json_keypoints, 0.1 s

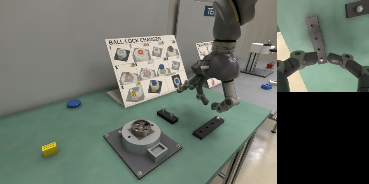R 542 -124 83, 0 0 -100, 100 1 0, 17, tips 0 -21 157, 30 123 159, 0 19 161, -30 125 157. Base. Camera 232 264 337, 83 -35 -43, -39 -92 1
{"arm": {"points": [541.5, -123.9, 203.3, 523.2, -123.6, 83.3, 559.9, -123.4, 83.3], "thumb": [0.0, -21.1, 157.4], "index": [30.3, 122.6, 158.9], "middle": [0.0, 19.0, 160.6], "ring": [-30.3, 124.7, 156.8]}, "base": [0.0, 0.0, 0.000]}

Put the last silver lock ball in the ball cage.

{"arm": {"points": [541.8, -165.1, 185.2, 523.5, -166.8, 65.1, 560.8, -164.5, 65.3], "thumb": [0.0, -21.4, 157.5], "index": [30.3, 124.9, 157.3], "middle": [0.0, 19.1, 160.5], "ring": [-30.3, 124.8, 156.7]}}
